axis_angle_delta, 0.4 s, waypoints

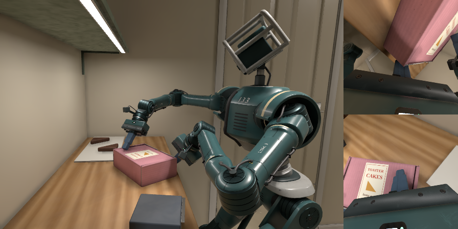R 554 -99 940, 43 51 -75, 76 -64 0, 0. L 361 -21 893, 41 -54 -73, 55 -50 67, 0. Base. Camera 510 817 1224, -16 -97 -16, -99 16 2

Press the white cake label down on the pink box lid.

right position: -0.1 0.0 -0.5; rotation: -0.60 0.80 -0.02 0.7; gripper: 0.0
left position: 2.7 4.3 0.1; rotation: 0.05 0.21 0.98 0.3; gripper: 0.0
base: 0.0 0.0 0.0
